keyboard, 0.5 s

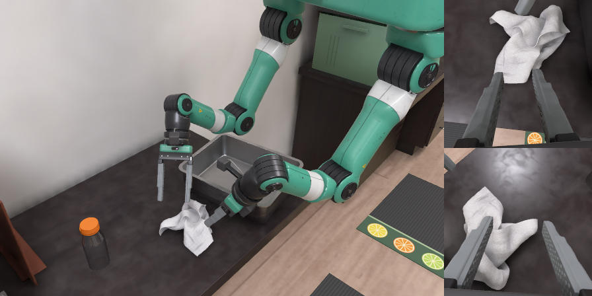R -124 673 756, -4 81 -59, -100 0 7, 61. L -16 676 687, -48 82 31, 55 1 84, 35. Base. Camera 1524, 0 56 83, 100 0 0

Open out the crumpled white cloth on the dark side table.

R> a26 f33 s22 e2 x4 L> a31 f36 s15 k4 e15 l4 x15
